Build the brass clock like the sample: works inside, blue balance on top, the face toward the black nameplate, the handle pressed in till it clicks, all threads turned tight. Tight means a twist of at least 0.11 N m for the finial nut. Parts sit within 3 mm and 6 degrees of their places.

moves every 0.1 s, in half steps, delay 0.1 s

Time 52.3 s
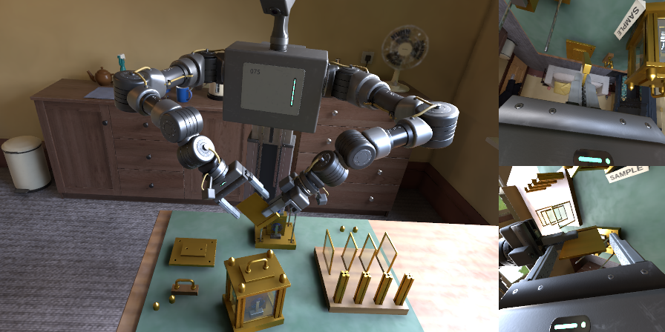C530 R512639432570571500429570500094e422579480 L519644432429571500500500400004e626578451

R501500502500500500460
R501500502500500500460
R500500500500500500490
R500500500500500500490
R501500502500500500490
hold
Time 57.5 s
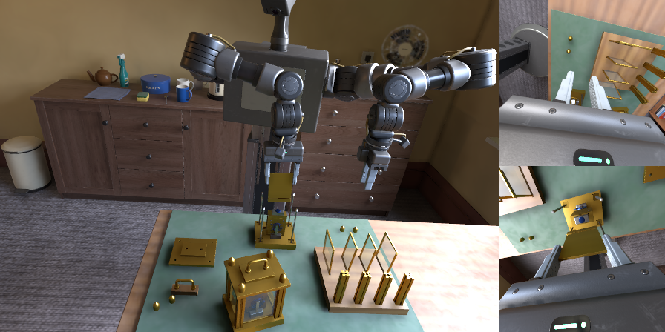C530 R533640464503600500400503499072e472550475 L597634460500600500498500400029e653546475

R499564503e518542491
R498562501e507542491
R501558502e505552490
R501554502e503554490
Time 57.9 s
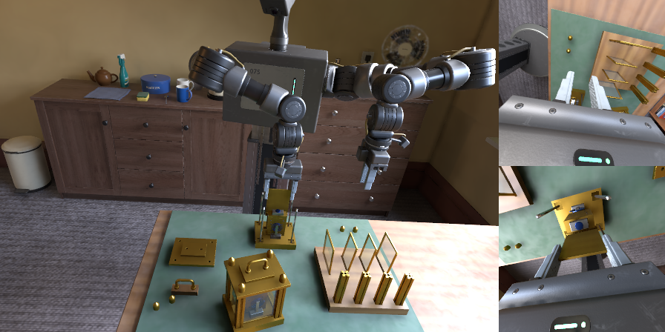C530 R533655464500600500400500499072e478558473 L596634460500600500498500400029e653546475

R500546500e504542494
R500534500e503526497
R500520500e499512498
hold
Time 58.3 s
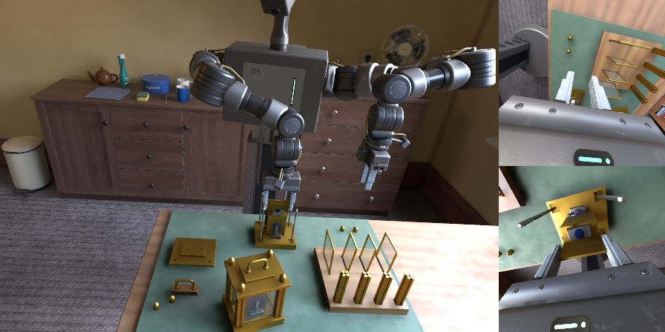C530 R534664465500600500400500499072e479568472 L597634460500600500498500400029e653546475

hold
hold
R498500501
R498504501498502501500
R498508501
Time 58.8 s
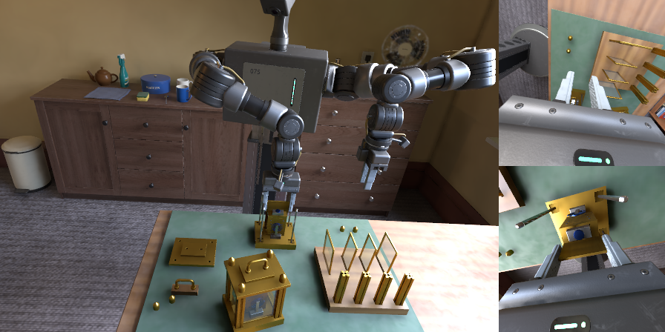C530 R533665465500600500400500499072e479568472 L597634460500600500498500400029e653546475

R499508503
R500508500
R500508500
R500506500
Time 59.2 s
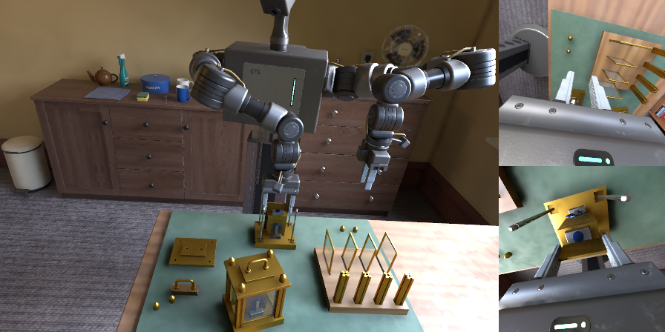C530 R533667465500600499400500500072e479569472 L597634460500600500498500400029e653546475

R500506500
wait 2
R500500500
hold
R500500500500500500510
